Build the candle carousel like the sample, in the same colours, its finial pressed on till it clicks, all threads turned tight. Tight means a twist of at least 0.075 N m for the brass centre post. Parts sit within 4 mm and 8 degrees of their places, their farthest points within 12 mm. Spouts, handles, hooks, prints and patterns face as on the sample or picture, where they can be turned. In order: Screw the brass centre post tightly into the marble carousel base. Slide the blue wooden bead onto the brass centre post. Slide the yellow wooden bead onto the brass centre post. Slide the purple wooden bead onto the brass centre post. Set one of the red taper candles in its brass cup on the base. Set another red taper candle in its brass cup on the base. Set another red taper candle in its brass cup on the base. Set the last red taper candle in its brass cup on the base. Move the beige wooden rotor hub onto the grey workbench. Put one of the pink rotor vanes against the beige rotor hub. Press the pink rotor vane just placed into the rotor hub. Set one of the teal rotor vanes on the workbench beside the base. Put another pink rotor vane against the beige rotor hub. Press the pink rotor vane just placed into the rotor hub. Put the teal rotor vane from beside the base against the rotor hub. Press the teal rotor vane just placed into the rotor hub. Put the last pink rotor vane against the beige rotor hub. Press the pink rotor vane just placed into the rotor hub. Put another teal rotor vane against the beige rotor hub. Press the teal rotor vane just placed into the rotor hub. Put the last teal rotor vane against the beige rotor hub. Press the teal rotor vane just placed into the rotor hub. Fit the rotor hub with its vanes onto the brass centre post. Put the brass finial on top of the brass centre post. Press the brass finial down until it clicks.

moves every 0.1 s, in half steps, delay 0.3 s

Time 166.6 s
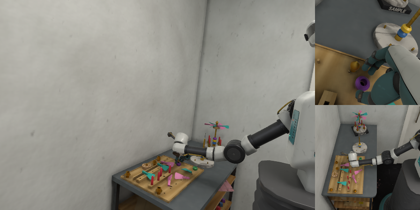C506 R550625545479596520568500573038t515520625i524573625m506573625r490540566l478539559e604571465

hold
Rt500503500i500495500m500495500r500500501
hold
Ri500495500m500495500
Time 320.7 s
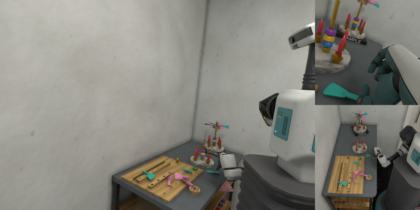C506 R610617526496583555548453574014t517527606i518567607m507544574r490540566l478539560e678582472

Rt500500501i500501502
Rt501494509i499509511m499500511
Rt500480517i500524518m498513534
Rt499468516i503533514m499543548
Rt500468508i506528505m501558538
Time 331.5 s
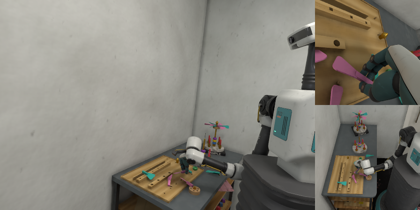C506 R554620504518598506469500595006t515537624i524558625m507558625r490541557l478542551e628595460

R493478490499460503500
R493478490499460503500
R493480490498462501500
R493478490498462501500
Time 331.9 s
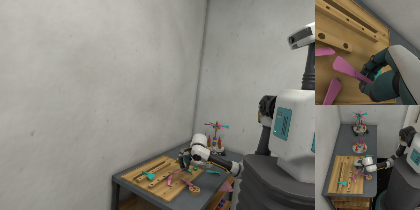C506 R553616503515598510443500583006t515537624i524558625m507558625r489542556l478542551e633595461

R493478490497462502500
R495478489497462502500
R494478487498462501500
R494480487498462501500
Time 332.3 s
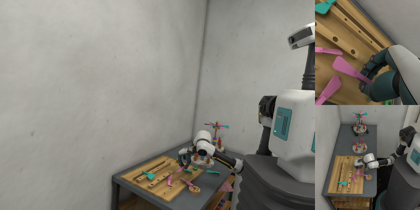C506 R552612501511599513422500563006t515537624i524558625m507558625r489542556l478542551e637595465

R493478486498460501500
R493478486497460502500
R493478486496462501500
R495480484497462499500
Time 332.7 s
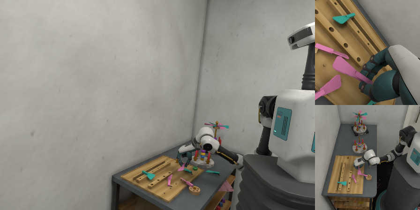C506 R550609499506599514408500539006t515537624i524558625m507558625r489542556l478542551e641593473

R494478483497460499500
R494480480497462499500
R496480479497462499500
R497484478497462499500
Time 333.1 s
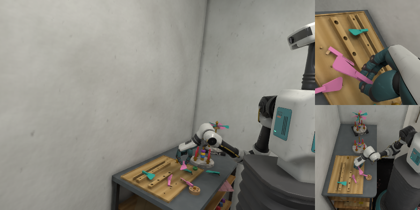C506 R549605496502599513401501511006t515537624i524558625m507558625r489542556l478542551e644589485

R496484476497462499500
R498486475496462501500
R500488474497460499500
R503492472497460499500
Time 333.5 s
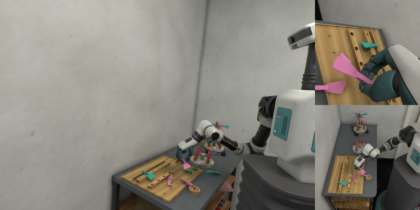C506 R548601493499599512402501483006t515537624i524558625m507558625r489542556l478542551e646583499

R503496472497462499500
R506500472497462499500
R508502471499462498500
R510506472499462498500
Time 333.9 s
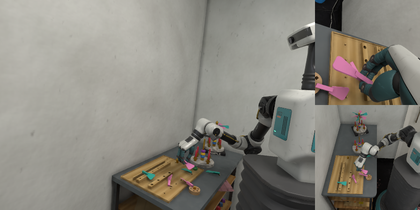C506 R549599487497600509411501455006t515537624i524558625m507558625r489542556l478542551e646575509

R513508472497462499500
R515510476497460499500
R517514479498460497500
R519514481498462497500
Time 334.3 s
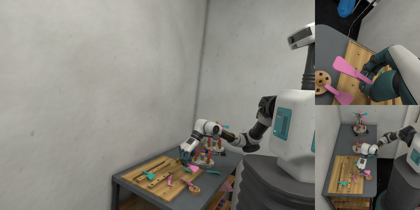C506 R551601482495600507427501432006t515537624i524558625m507558625r489542556l478542551e645572512

R520516480499462498500
R522516483501460497500
R525518484499460496500
R526516488498462497500
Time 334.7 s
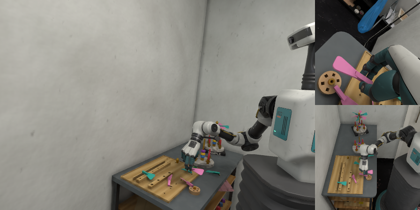C506 R555604478495600504449501414006t515537624i524558625m507558625r489542556l478542551e644571514

R528518491499462498500
R532518494501462497500
R533518495501462497500
R532518498501464497500
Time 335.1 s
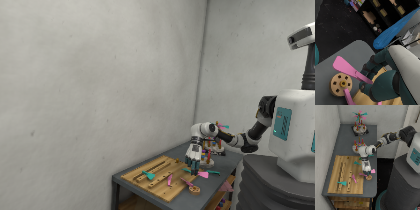C506 R561608475496600502475501403006t515537624i524558625m507558625r489542556l478542551e642573512

R529518500501470497500
R522518500501478497500
R512514500501486497500
R504510499
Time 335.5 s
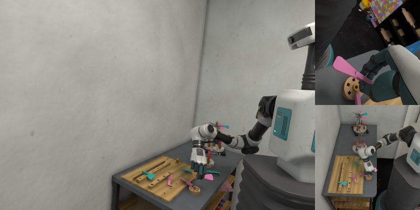C506 R568612475496600502502502400006t515537624i524558625m507558625r489542556l478542551e643574510

R500506500500498500500
hold
hold
hold
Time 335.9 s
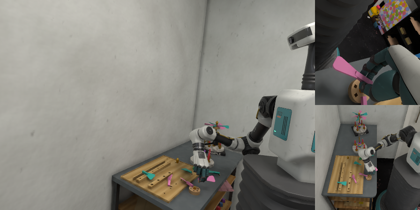C506 R570615476497600501511502401006t515537624i524558625m507558625r489542556l478542551e643576508

hold
hold
R498498497
hold
Rt501508498m499495498r500501499
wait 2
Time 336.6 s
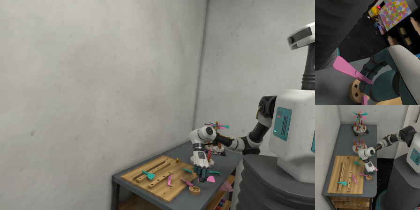C506 R570616476497600501511502401006t515537624i524558625m507558625r489542556l478542551e643577508

R498510497504502499500
R498522497506504498500
R499528496506504498500
R501528497504504499500
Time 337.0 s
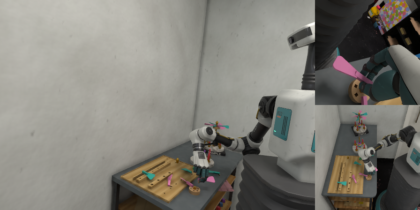C506 R570616476497600502511502401006t515537624i524558625m506558625r490543556l478542551e643577507

R501522497
R499512498
R499504498
hold
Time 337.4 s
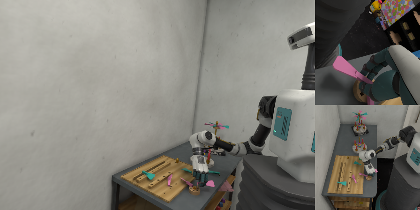C506 R570622475498600505508505400006t515537624i524558625m506558625r490543556l478542551e643582500

R498498497
hold
hold
hold
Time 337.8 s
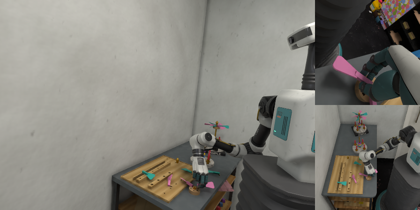C506 R570623476498600505508505400006t515537624i524558625m506558625r490543556l478542551e644583499

R501500497
R501504497503500501500
R501508497
R499506498500500500500
hold
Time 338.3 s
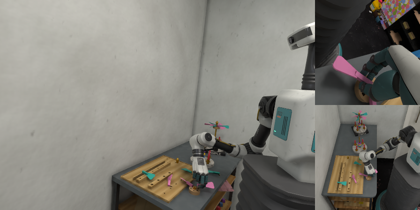C506 R570624475498600505508506400006t515537624i524558625m506558625r490543556l478542551e644583498

R499498498
hold
hold
R496504498502500492500
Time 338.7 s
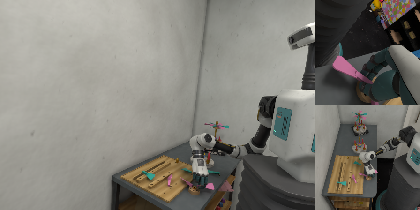C506 R570625475498600506508506400006t515537624i524558625m506558624r490543556l478542551e644584497

R492508498502500484500
R491504497501500487500
hold
R499500498
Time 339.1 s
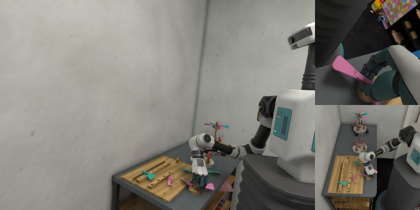C506 R570626475501600506508506401006t516537624i524558625m506558624r490543556l478542551e643584496

hold
hold
R498496497
Rt500507498i499497499m500498499
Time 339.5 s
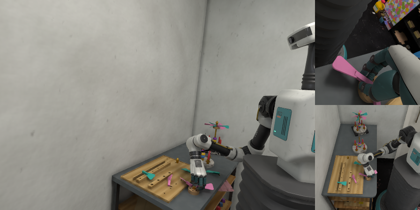C506 R569626475505600507509506401006t516537624i524558625m506557624r490543556l478542551e639586493

R496496498t500502500i500499500m500499500
R496496498t500499500i500501500m500501500
Rt500498500i500502500m500502500
hold
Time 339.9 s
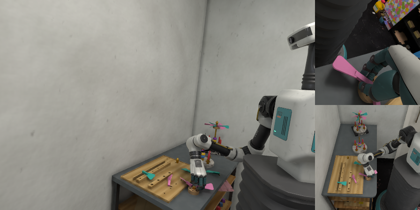C506 R569626475505600507508506401007t516537624i523558625m506558624r490543556l478542551e639587492

hold
Rt500499500i500499500r500499501l500499501
R501496497i500499500r500499502
R501494497t500499500i501500500r500499505l501498505
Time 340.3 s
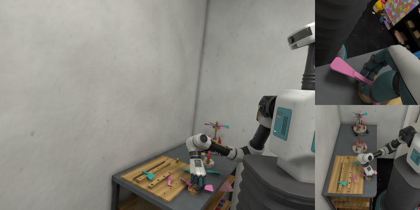C506 R569626475505600507508506401011t515535624i523560625m506560625r490543556l478542551e638587492

R501482497t500499500i500501500r500499504l501499504
R501472497t500493500i500507501m500506501r500499507l501499506
R496474491498502501500t500486500i500514501m500515501
R494484483495504503500i500513500r500499505l501499504
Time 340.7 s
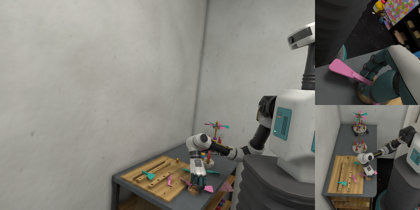C506 R569625475505600506508506401011t515534624i524560625m506560625r490541559l478540554e639587492

R493490478493506504500r500500502l500500502
R494494476494506506500
R495496477494506506500
R496498479493504504500
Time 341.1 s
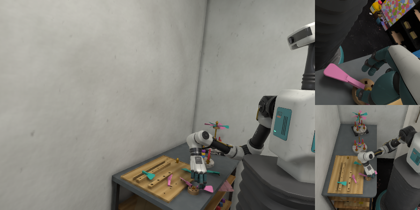C506 R568621473504600504506504400037t515521624i524573626m506573626r490540565l479539559e638585495

R497498488497502502500
R498498494
hold
hold
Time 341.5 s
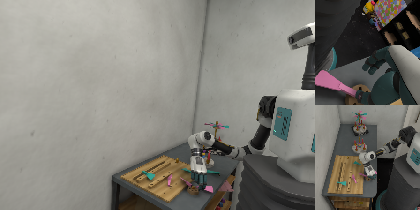C506 R567621469500600500503500400040t515520624i524574625m506575626r490541566l478539560e640586493

R498504497
R497510495
R497512495
R497510495
R498508497
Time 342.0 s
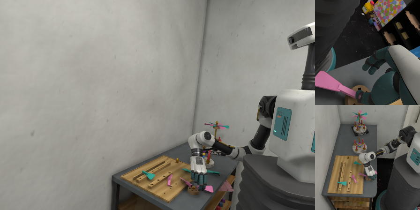C506 R567621469500600500503500400040t515520624i524574625m506575626r490541566l478539560e640586493

Rt500501500
hold
hold
hold
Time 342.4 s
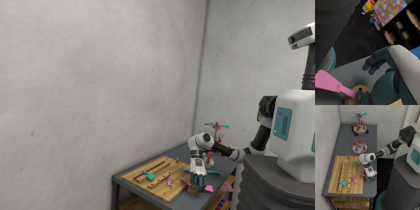C506 R567623468500600500503500400041t515519624i524574625m506575626r490541566l478539560e640588490

R501508497
R501512497
R501516497
R499520498
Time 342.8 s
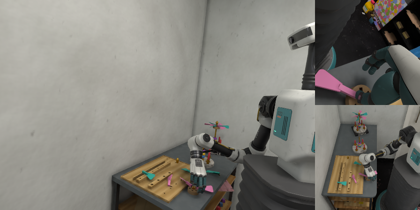C506 R567623468500600500503500400041t515519624i524574625m506575626r490541566l478539560e640588490

R500522500t500502500
R500522500t499502501
R502522499
hold
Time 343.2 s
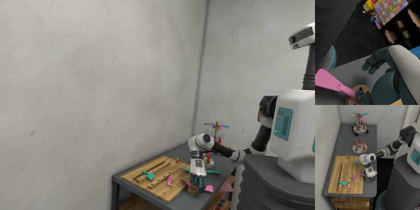C506 R566624468499600502503502400041t515519624i524574625m506575626r490541566l478539560e640588488

Rt499500501
hold
R501522497
R501518497
R501510497
R501494497493502497500
R501474497494506499500t500504501i500496500m500494500
